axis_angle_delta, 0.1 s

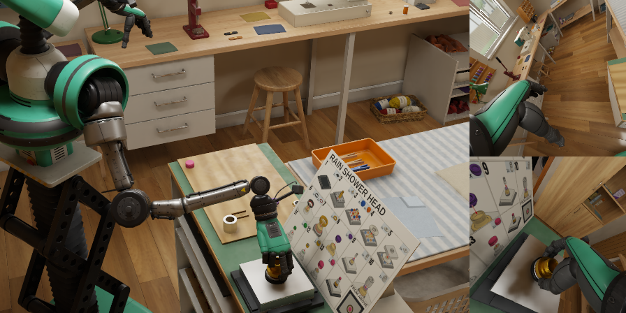R 127 -714 86, 0 0 -100, -53 -85 0, 44, tips 11 16 124, 25 72 125, 8 77 126, -10 43 56, -22 42 51. L 454 88 404, 0 0 -100, -100 0 0, 96, tips 15 12 123, 21 -106 124, 4 -106 125, -13 -107 122, -28 -104 102. Base. Camera -844 -1313 1189, 66 50 -56, 61 -80 0

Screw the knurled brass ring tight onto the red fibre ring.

right position: -0.3 0.2 -0.1; rotation: 0.38 0.11 -0.92 1.1; gripper: 4.5; thumb: -0.1 -0.1 0.0; index: 0.0 0.1 0.0; middle: 0.0 0.1 0.0; ring: 0.0 0.0 0.0; little: 0.0 0.0 0.0
left position: -0.1 0.1 0.0
base: 0.0 0.0 0.0
